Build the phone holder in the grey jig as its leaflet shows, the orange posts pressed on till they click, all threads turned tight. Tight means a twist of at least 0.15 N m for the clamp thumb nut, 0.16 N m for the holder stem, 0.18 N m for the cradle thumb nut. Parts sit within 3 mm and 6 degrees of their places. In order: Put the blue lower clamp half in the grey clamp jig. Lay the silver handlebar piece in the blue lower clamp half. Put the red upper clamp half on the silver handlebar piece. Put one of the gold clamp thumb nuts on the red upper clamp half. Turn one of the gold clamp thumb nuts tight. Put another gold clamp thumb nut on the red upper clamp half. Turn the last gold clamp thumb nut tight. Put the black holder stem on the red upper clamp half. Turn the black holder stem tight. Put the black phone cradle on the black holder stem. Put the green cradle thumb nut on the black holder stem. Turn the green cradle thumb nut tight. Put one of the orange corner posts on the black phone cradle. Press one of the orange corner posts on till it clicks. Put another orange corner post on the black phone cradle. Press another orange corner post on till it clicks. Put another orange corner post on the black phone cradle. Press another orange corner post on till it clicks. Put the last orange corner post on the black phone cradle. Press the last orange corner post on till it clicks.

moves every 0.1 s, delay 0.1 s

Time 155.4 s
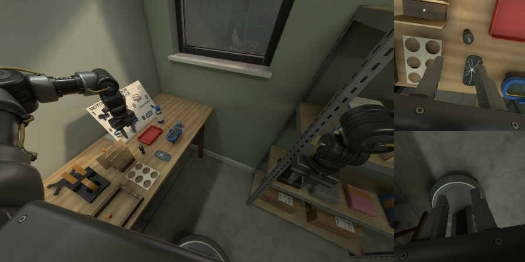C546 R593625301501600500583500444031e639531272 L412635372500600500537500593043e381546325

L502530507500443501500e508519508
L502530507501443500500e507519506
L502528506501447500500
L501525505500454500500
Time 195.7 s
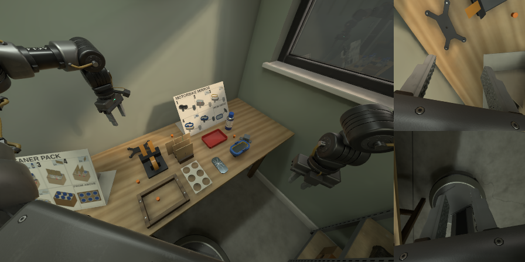C546 R593625301500600500583500444031e639531271 L406608373500600499485499401062e381525320

L500528503500495500500
L500542506500490500500
L499551508501485500500
L499557510501482500500
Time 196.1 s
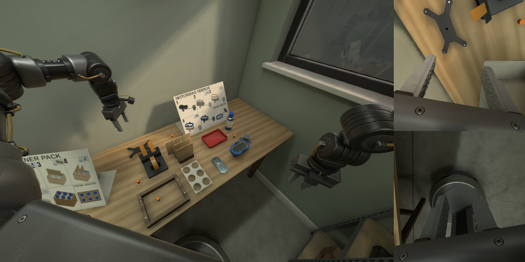C546 R593625301500600500583500444031e639531272 L406624375500600499499499400062e381535324

L499562511501479500500e507541513
L500563512501478500500
L499563512501479500500
L500560511501481500500
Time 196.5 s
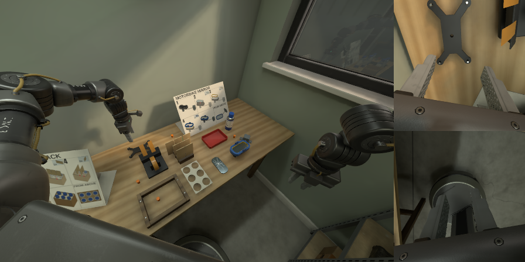C546 R593625301501600500583500444031e640532272 L406652380500600499530499405062e387552330

L499555509501483500500
L500545506501488500500
L500533504501493500500
L500518502501496500500
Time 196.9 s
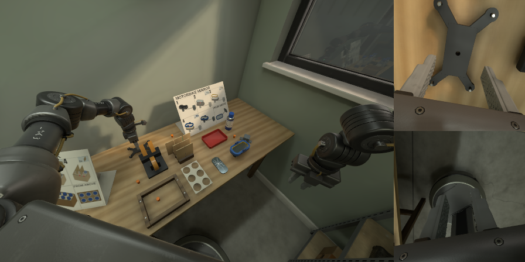C546 R593625301501600500583500444031e640532271 L406672383500600499547499412062e395567333

L500506501
hold
hold
L500499500
hold
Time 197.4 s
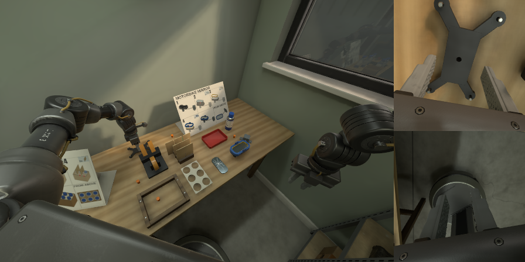C546 R593625301500600500583500444031e639532272 L406673383500600500548500412062e395568333

L500504501
L501513501
L502519501
L501517500
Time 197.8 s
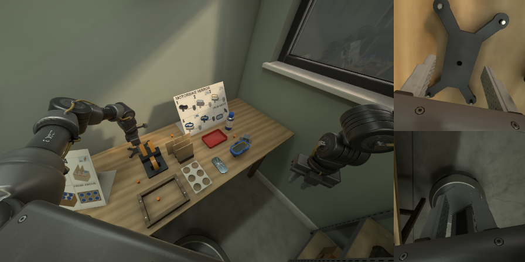C546 R593625301501600500583500444031e639532272 L406678384500600500548500412062e398571334

L500511500
L499504500
hold
hold
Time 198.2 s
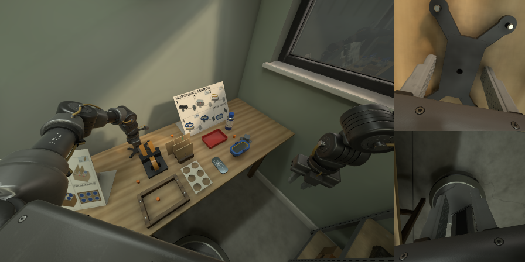C546 R593625301501600500583500444031e639532272 L406681384500600500548500412062e399574334

L500500500500500500460
L500500500500500500460
L500500500500500500460
L500500500500500500460
L500500500500500500460
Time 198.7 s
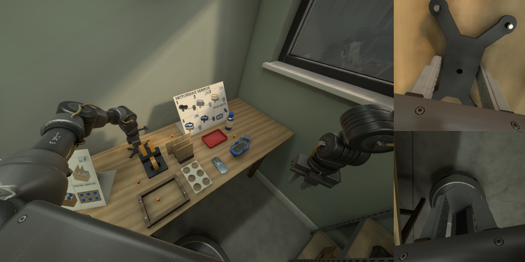C546 R593625301500600500583500444031e639532271 L406681384500600500548500412044e399574334

L500500499500500500490
L500493499500500500490
L500482500500500500490
L501469500500498500500
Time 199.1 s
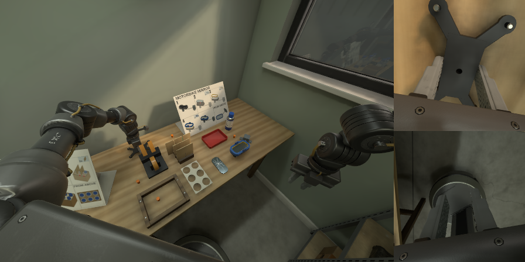C546 R593625301500600500583500444031e639532271 L406679384500600500548500412044e397571334

L502458499500494500500
L503449498499487500500
L504442497499478500500
L506439495499471500500
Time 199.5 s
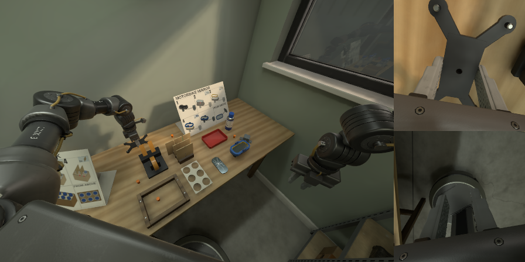C546 R593625301501600500583500444031e639532272 L407660383500600500560500420044e390558332

L507436494500465500500e486466491
L508436494499462500500e492462493
L508437494499461500500e498457494
L508440494499462500500e502455494
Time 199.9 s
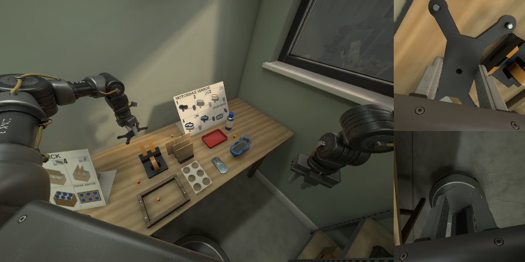C546 R593625301501600500583500444031e640532272 L410633381500600501592500461044e385542328

L507445495499466500500e505457494
L505454496499474500500e505468495
L503463497499483500500e505474495
L502477498500491500500e505481497
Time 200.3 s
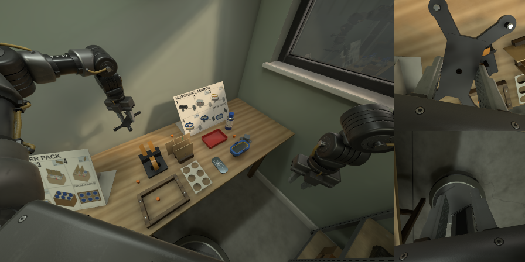C546 R593625301500600500583500444031e639532272 L412611379500600500600500504044e386527325

L501489500500496501500
hold
hold
hold
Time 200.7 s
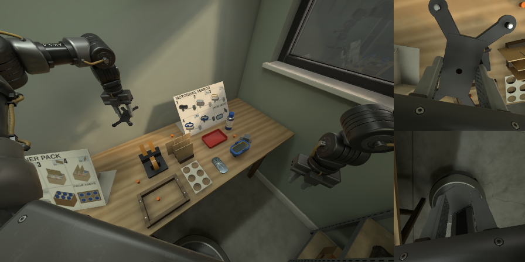C546 R593625301500600500583500444031e639531272 L412606379500600500599500510044e387525325

B500500502
B498500510
B496500521
L498500499500500499500 B494500531
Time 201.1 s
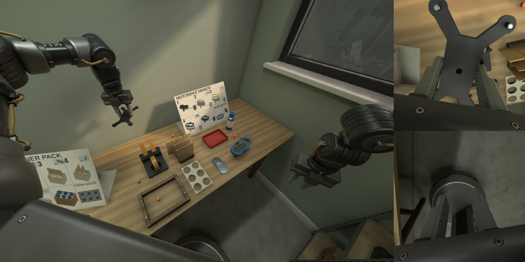C546 R593625301500600500583500444031e638531272 L412606379499600500600501510044e386525323

R498499500 L497500498 B493500541
R498499500 L497500498 B491500551
R498499500 B489499559
B487499566
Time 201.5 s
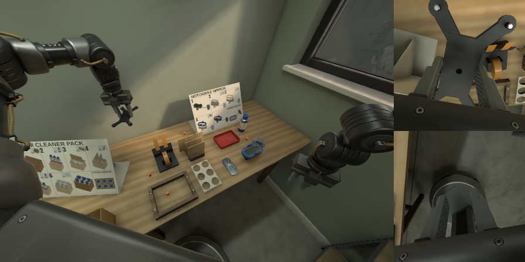C546 R593625301500600500583500444031e638531274 L412607379500600500600500510044e384525321

L499499499 B487499571
B486499574
R500500500 L499500499 B485499579
B486499579
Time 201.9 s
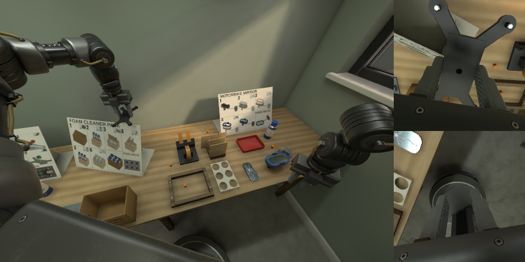C546 R592625301500600500583500444031e637531275 L412607379500600500600500510044e383525320

L500499499 B486499580
B486499577
B486499575
B487499569
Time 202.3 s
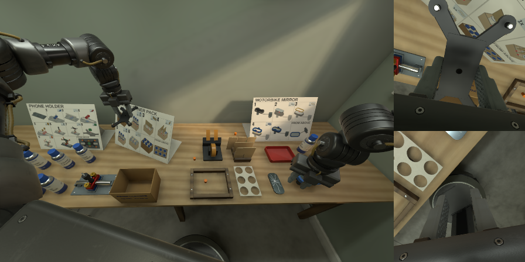C546 R592625301501600500583499444031e638531275 L412607378500600500600500510044e384525320

B488499563
B489499556
B491499548
L502499500 B493500538
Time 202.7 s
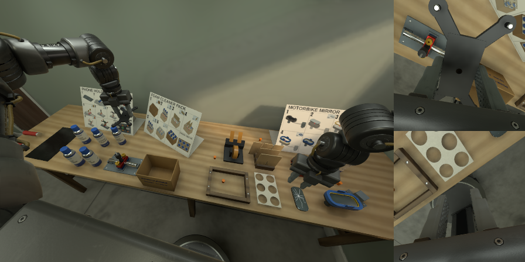C546 R593625302501600500583499444031e638531274 L412607379500600500600500510044e385525322

L502499501 B495500528
R502501499 L503500501 B497500517
L503500501 B499500508
R502500499
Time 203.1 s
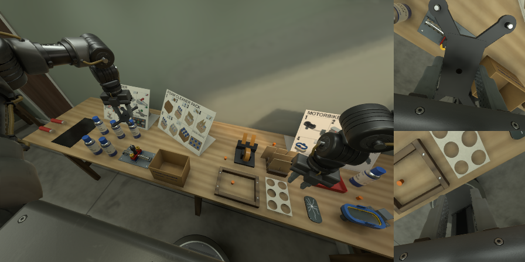C546 R593625301501600500583499444031e640532272 L412607379500600500600500510044e387525325

hold
hold
hold
L499510499500495500500
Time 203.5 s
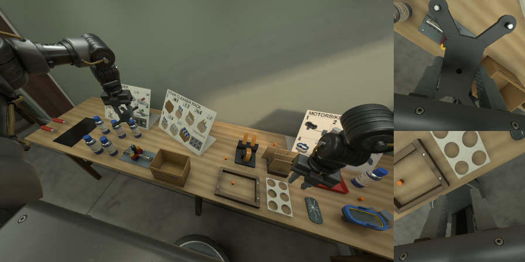C546 R593625301500600500583500444031e639531271 L412606379500600500600500510044e387525325

L500522500500487500500
L500532500500476500500
L500538500500466500500
L500541500500457500500
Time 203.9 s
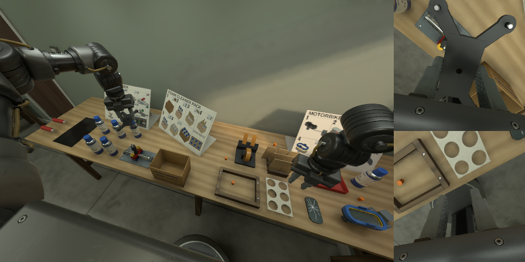C546 R593625301500600500583500444031e639531271 L412617379500600500593500536044e386533327

L500543499501452500500
L500542498501454500500
L500539499500461500500e501523504
L500533500500472500500
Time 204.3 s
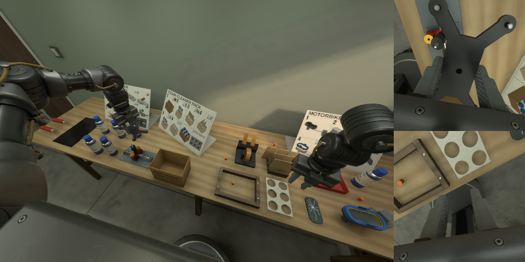C546 R593625301501600500583500444031e640531271 L412635378500600500551500586044e386545329

L501526500500482500500
L500513499501492500500
L500504499
L500499499500500500500
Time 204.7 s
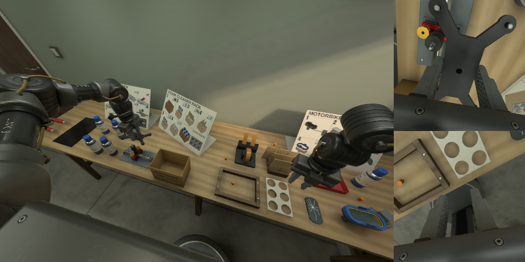C546 R593625301500600500583500444031e639531271 L412645378500600500530500596044e386550329

hold
hold
L495501492
L490502484500501500500
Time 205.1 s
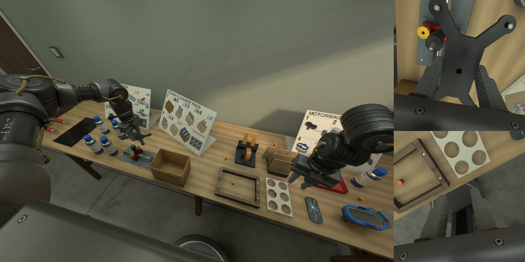C546 R593625301500600500583500444031e639531271 L412645378500600500530500595044e385550329

L488502482
L489502484500501500500
L492503487
L495503491499501500500
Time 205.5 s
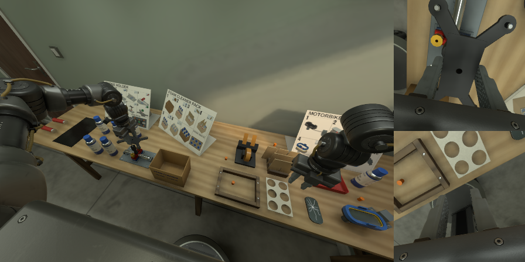C546 R593624301501600500583500444031e640531272 L408646371500600500531500595044e379550324

L497503495
L499503499
L500502500
hold
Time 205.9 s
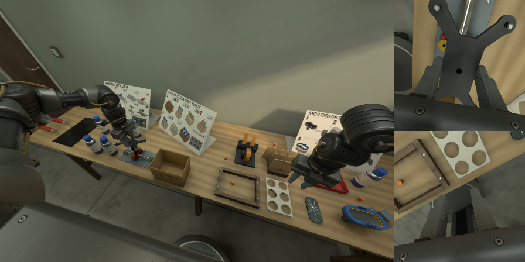C546 R593625301500600500583500444031e639531271 L406647369500600499532501595044e378551323

hold
L500501499
L500502499
L500503500
L500504500
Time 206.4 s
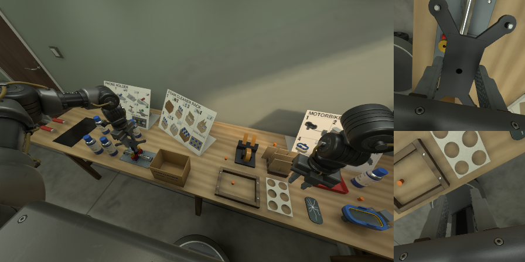C546 R593625301500600500583500444031e639531271 L406648369500600499532501595044e378551323

hold
hold
hold
L500504500
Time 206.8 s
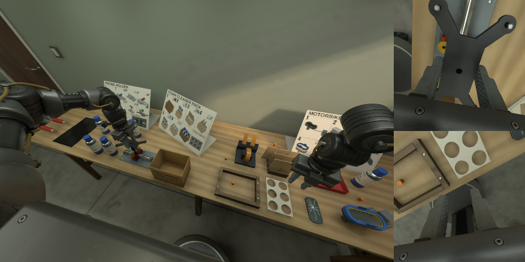C546 R593625301501600500583500444031e639531271 L406649369500600500532500595044e378552323

L500509500
L500510500
L500507500
hold
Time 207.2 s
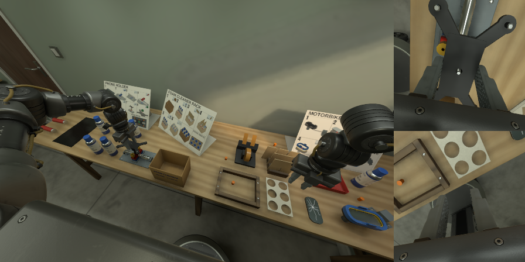C546 R593625301501600500583500444031e640531271 L407653369500600499532501595044e379554324

hold
hold
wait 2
L499501500500500500511
hold
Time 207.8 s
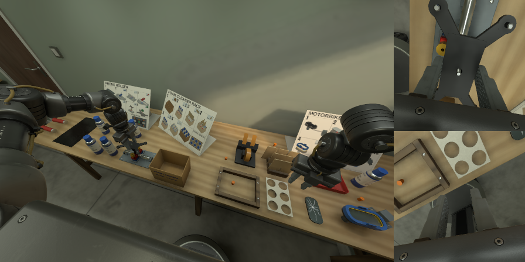C546 R593625301500600500583500444031e639531271 L406653369500600500532500595047e378554324

hold
hold
L501498500
L501492500
L501485499
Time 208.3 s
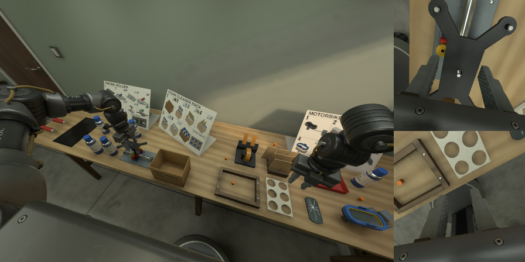C546 R593625301501600500583500444031e640531271 L407652369500600500532500595055e378553324

L505482495
L512481491500500500493e498486498
L524483483
L535485476
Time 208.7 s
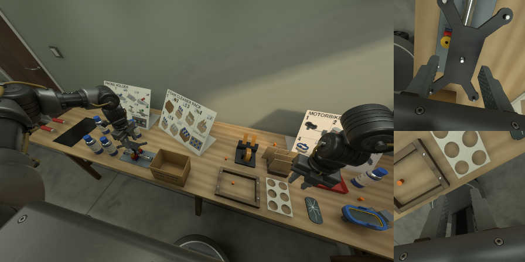C546 R593625301501600500583500444031e640532272 L410645366500600500531500595047e377549323

L540489473
L539491473
L529493479
L517495487
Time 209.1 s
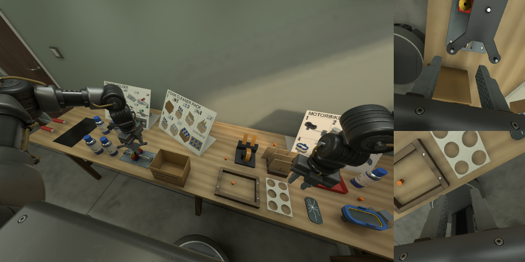C546 R593625301500600500583500444031e639532272 L426641355500600500532500595048e380548325

L508498494
hold
hold
hold
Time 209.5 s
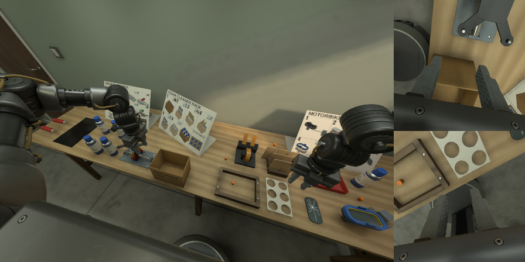C546 R593625301501600500583500444031e640532272 L429640353500600500531500595048e381547325

hold
B500500494
B500500482
B500500467
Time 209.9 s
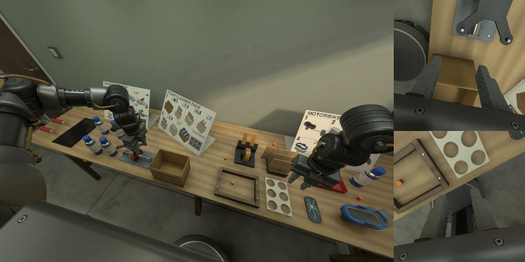C546 R593625301501600500583499444031e640532271 L429640353500600500531500595048e381547325

R502501499 L502499500 B500500455
L503499500500501501500 B500500445
R502500498 L503499500 B500500437
B500500431
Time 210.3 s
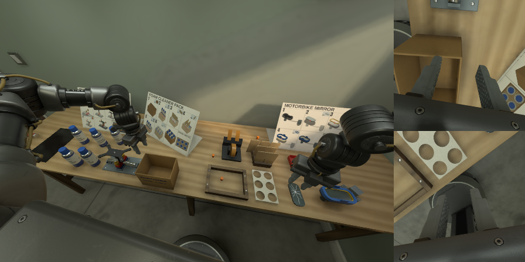C546 R593625301501600500583500444031e640532271 L430640353500600500532500595048e381547326

B500500427
B500500424
B500500426
B500500429
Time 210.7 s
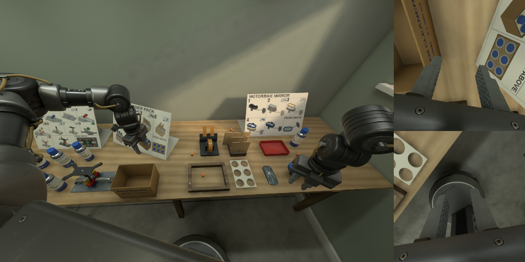C546 R593625301500600500583500444031e640532271 L430640353499600500532501595048e382547326

B500500434
B500500441
B500500450
B500500462
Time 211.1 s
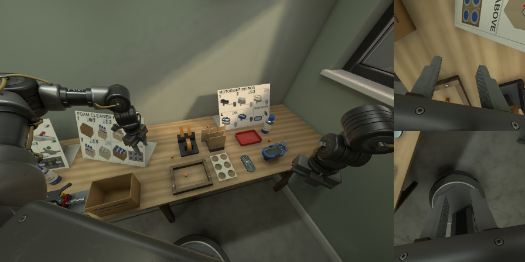C546 R593625301500600500583500444031e639532271 L430640353499600500532501595048e381547326

R499500501 B500500474
L498500500 B500500487
R498500501 L497500499 B504500492
B515500486
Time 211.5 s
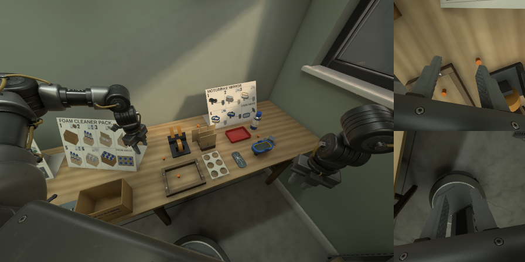C545 R593625301500600500583500444031e640532272 L429639353499600500532500595048e381547326

B529499472
R503502504 L504502505 B541498458
B551498448
R505502502 B558497442
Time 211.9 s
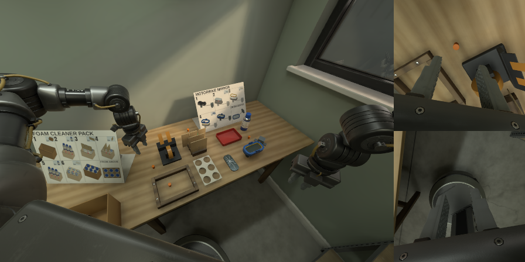C545 R593625301501600500583500444031e640532272 L430640353500600500532500595048e382547326

R502501500 L502500501 B561497438
B561496437
B559497440
B552497448
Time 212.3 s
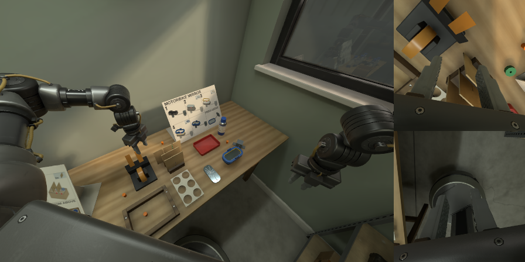C546 R593625301501600500583500444031e640532271 L430640353500600500532501595048e382547326

B543498457
L499499498 B531499469
B518499483
R497497496 L496498495
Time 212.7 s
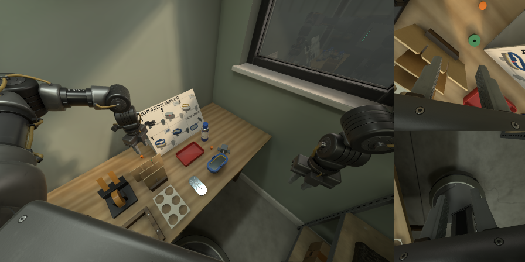C546 R593625300500600500583500444031e639532270 L429640353499600499532501595048e381547324

L496498496
hold
hold
hold
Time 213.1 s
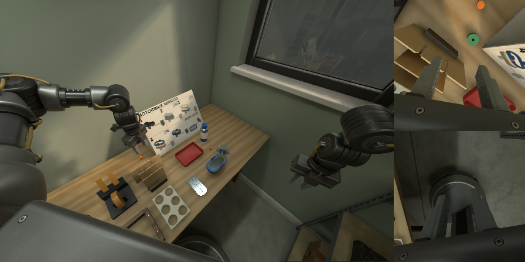C545 R593625301501600500583500444031e640532272 L429640353500600500532500595048e382547326

hold
hold
hold
hold
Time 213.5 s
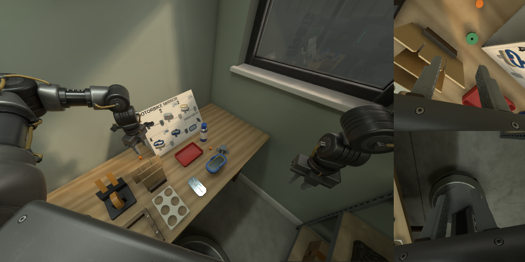C546 R593625301500600500583500444031e640532272 L429640353499600500532500595048e381547326

hold
L501514502499495498500
L502529504499489495500
L503541508499480490500
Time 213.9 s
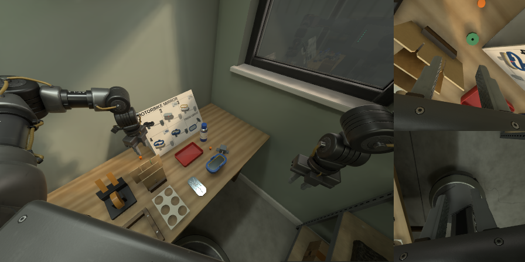C546 R593625301500600500583500444031e639532271 L429646354503600499525501597048e380551326

L504546511499472486500
L504549513500468484500
L504547514502468485500
L503542511503476488500e493526490
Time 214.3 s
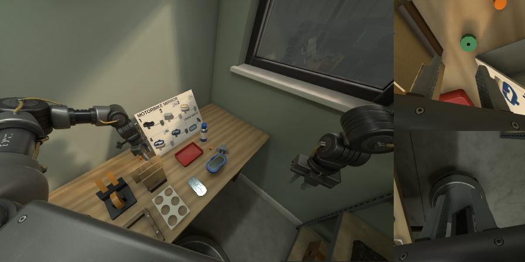C546 R593625301501600500583500444031e640532271 L432666359523597504481501598048e377566321

L501533507503485492500e497521493
L501519504502492496500e499513496
hold
hold
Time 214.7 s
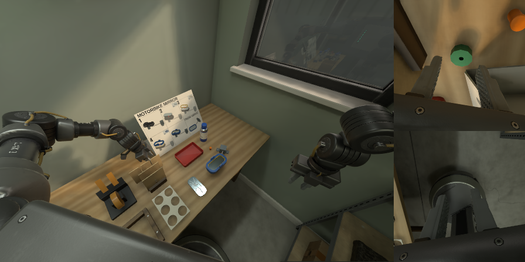C546 R593625301501600500583500444031e640532271 L432676361529595510468500595048e376572320

hold
hold
L499510500500497500500
L499518500500494500500
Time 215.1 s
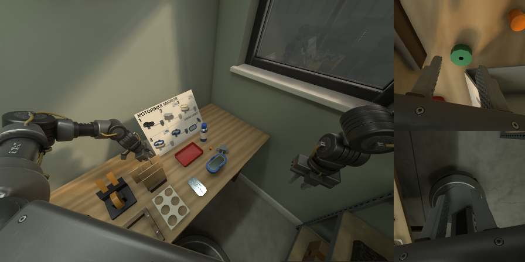C546 R593625301500600500583500444031e640532272 L432677361529595510466500594048e376573320

L499514500500495500500
hold
hold
hold
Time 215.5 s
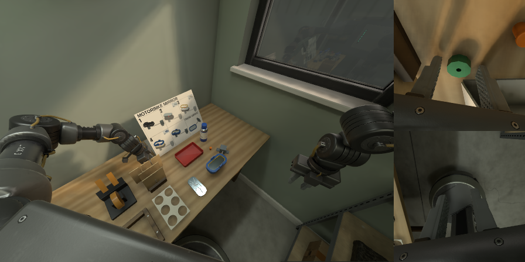C546 R593625301501600500583500444031e640532271 L431681361529595512462500592048e377575319

hold
L500500500500500500460
L500500500500500500460
L500500500500500500460
hold
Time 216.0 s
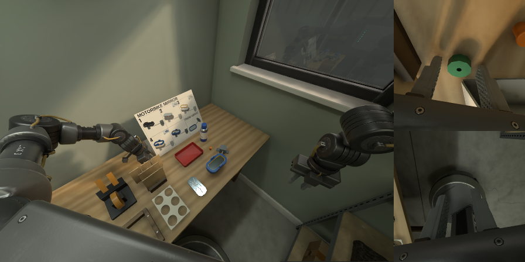C546 R593625301501600500583500444031e640532271 L431681361529595512462500592034e377575319

L500500500500500500466
hold
L500498500
L499488501500498500500
L496476502500496500500
